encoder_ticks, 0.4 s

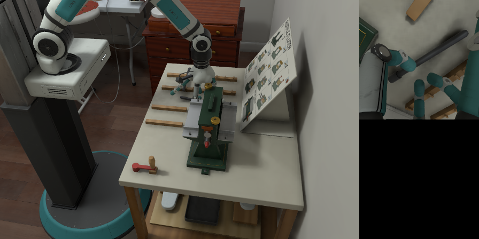R joints -11 36 106 0 39 -66, 573 100 35, 0 0 -100, 22 97 0, 26, tips 0 -21 133, 112 -36 130, 12 17 132, -12 17 133, -111 -36 131. Torso joints 668. Base. Camera 718 -916 835, -17 72 -67, 98 19 -5
1922,2455,3249,2046,2487,1298,26,0,-21,133,112,-36,130,12,17,132,-12,17,133,-111,-36,131,668,0,0,2048

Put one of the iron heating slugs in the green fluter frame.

1922,2498,3243,2046,2449,1300,26,0,-21,133,114,-37,129,12,17,132,-12,17,133,-113,-36,129,668,0,0,2048
